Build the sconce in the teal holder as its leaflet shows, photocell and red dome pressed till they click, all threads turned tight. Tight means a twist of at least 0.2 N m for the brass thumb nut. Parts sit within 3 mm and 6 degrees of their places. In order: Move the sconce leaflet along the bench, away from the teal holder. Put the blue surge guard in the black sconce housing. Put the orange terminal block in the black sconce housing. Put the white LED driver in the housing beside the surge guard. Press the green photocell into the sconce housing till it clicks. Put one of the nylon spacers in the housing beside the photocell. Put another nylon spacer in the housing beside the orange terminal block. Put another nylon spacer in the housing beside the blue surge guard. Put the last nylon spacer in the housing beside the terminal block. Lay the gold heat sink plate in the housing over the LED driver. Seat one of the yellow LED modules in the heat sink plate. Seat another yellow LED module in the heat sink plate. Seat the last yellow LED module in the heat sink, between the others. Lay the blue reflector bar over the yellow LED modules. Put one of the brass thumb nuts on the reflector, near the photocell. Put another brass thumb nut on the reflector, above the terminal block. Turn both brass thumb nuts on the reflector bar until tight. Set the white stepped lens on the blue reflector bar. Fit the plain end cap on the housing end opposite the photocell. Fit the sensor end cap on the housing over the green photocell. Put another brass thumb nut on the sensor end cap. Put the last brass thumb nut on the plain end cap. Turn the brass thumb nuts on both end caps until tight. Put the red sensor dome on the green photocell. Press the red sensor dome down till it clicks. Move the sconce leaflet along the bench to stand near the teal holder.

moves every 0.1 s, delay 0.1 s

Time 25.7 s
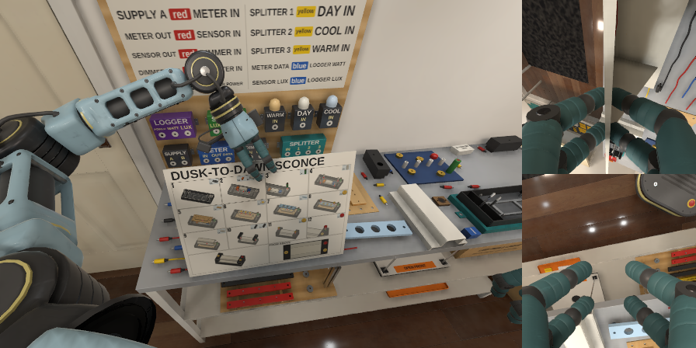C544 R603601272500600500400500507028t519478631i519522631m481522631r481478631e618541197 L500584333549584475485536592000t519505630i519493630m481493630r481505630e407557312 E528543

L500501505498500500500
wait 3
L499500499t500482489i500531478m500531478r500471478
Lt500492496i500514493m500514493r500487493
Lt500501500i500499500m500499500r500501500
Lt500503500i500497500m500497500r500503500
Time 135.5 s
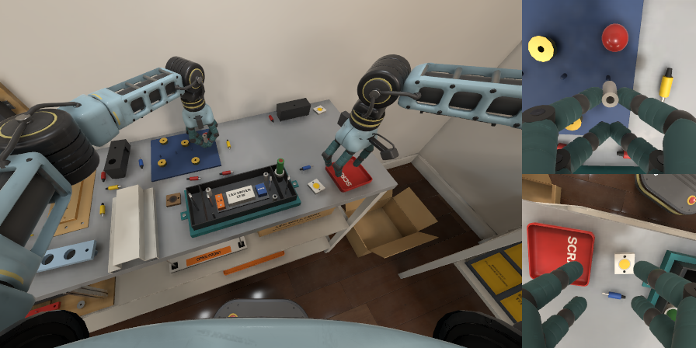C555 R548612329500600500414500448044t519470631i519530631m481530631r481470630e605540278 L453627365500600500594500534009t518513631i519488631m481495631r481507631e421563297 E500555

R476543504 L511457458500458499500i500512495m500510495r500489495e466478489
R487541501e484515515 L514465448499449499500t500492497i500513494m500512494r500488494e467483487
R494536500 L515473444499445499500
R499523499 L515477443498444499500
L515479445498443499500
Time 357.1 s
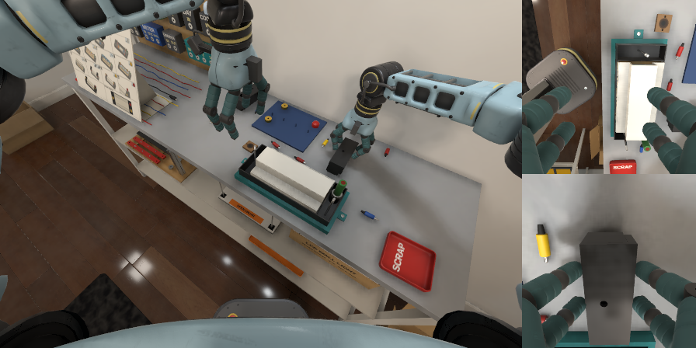C555 R565628357498600497582500443044t519470631i519530631m481530631r481470631e593551290 L488573328501600500558499582066t519541631i519459631m481459631r481541631e420531293 E500555

Rt500504500i500492499m500492499r500508499
Rt500509498i500485497m500485497r500514497
Rt500511497i500483496m500483496r500517496
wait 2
R499488499t500509498 L489509498
R498476499 L478520498
R494461499 L465531497
R487452498 L458538496
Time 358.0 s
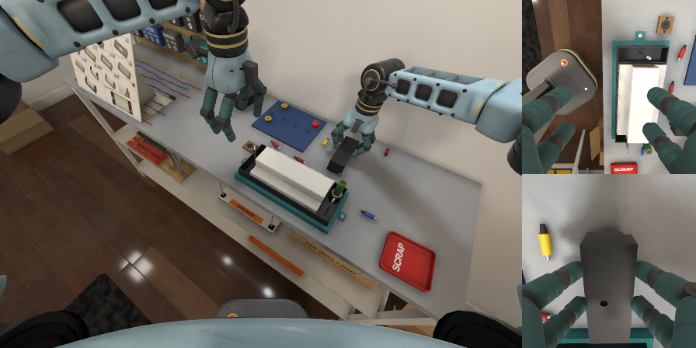C555 R565625357498600497582500443041t519472631i519529631m481529631r481471631e593550289 L485576328501600500558499582066t519541631i519459631m481459631r481541631e417532293 E500555

R474446498 L453543495
R460444497 L451545496
R446448497 L453543496
R438453496 L457539497
R433458495 L464533497
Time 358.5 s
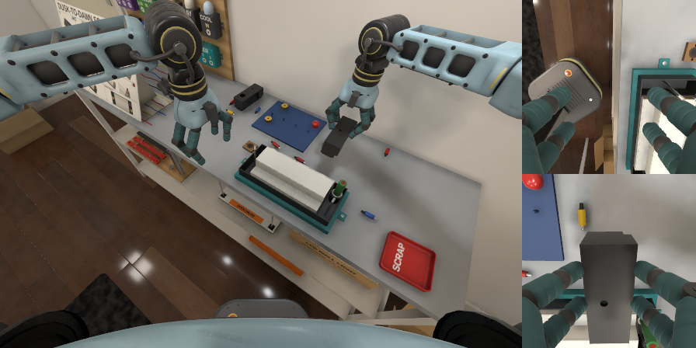C555 R553604357498600497582500443041t519472631i519529631m481529631r481471631e590541290 L466594327501600500558499582066t519541631i519459631m481459631r481541631e400541287 E500555

R432460495 L471526497
R432460496e451482511 L482516497
R432463496
R432475495 L498502498
R436494495
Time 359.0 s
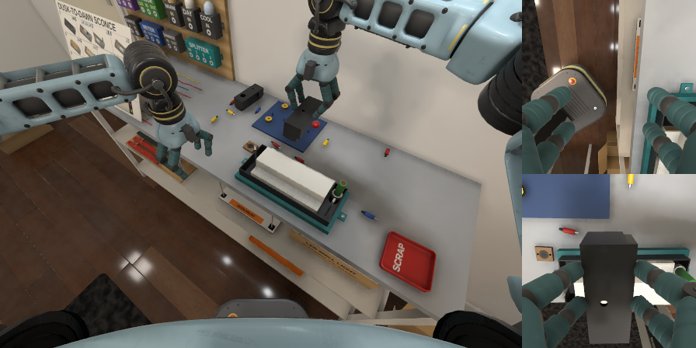C555 R525587356498600497582500443041t519472631i519529631m481528631r481471631e572534295 L455605326501600500558499582066t519541631i519459631m481459631r481541631e393546281 E500555

R453520496501501500500
R472539498
R490546498
R499541498500500501500
R502527498
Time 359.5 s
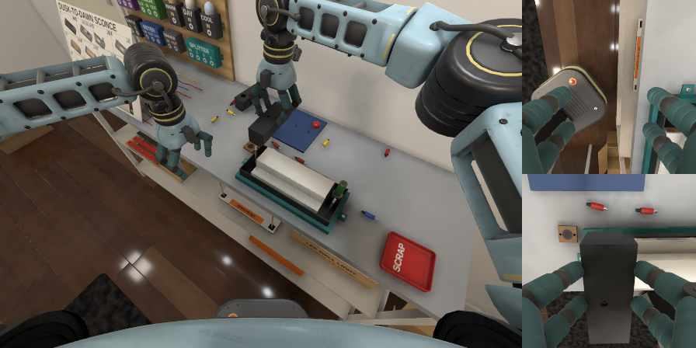C555 R506594355499600497581499442041t519472631i519529631m481528631r481471631e557538298 L455605326501600500558499582066t519541631i519459631m481459631r481541631e393547281 E500555

hold
hold
hold
hold
hold
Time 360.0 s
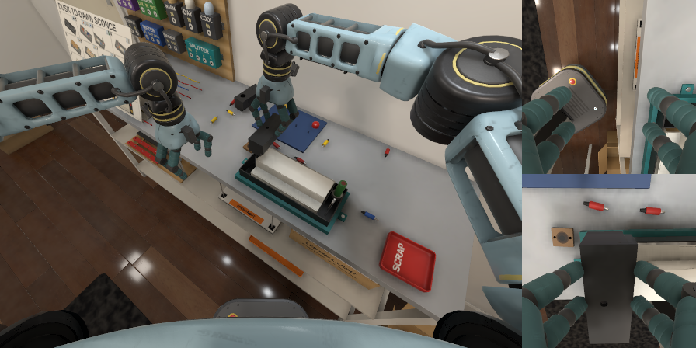C555 R506601354498600497581500442041t519472631i519529631m481529631r481471631e558541299 L455605326501600500558499582066t519541631i519459631m481459631r481541631e393547281 E500555

hold
L501499499
R502499499 L502499499
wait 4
R493499495
R485499491499500500500
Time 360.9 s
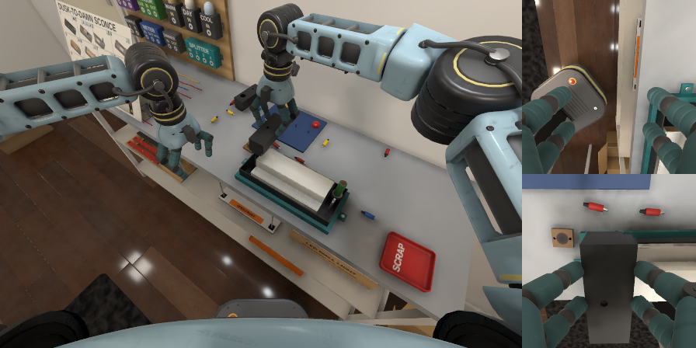C555 R506601355498600497581500442041t519472631i519529631m481529631r481471631e558541299 L456605326501600500558499582066t519541631i519459631m481459631r481541631e393547282 E500555

R478501488
R478503488499499501500
R485508492
R493511495
R499509498
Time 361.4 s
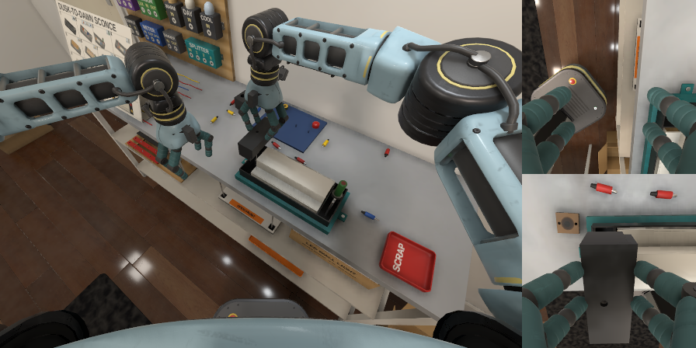C555 R499603351498600496582499443041t519472631i519529631m481528631r481471631e554542299 L456605326501600500558499582066t519541631i519459631m481459631r481541631e393547282 E500555

hold
hold
R501499498
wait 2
R501500499
R501502499499500500500
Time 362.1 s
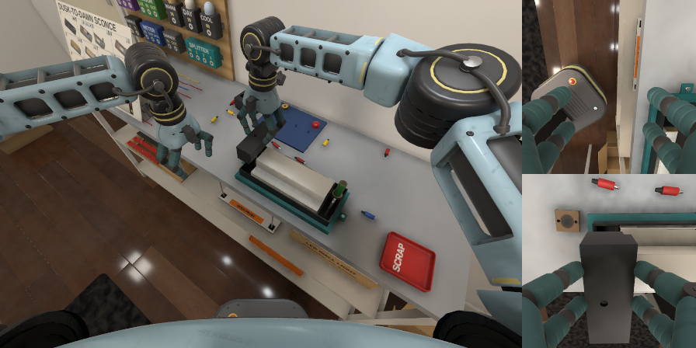C555 R498605351497600496582500443041t519472631i519529631m481529631r481471631e554543299 L456605326501600500558499582066t519541631i519459631m481459631r481541631e393547282 E500555

R500504499
R501506499
R501506498
R501506498
R501506498 L501499499
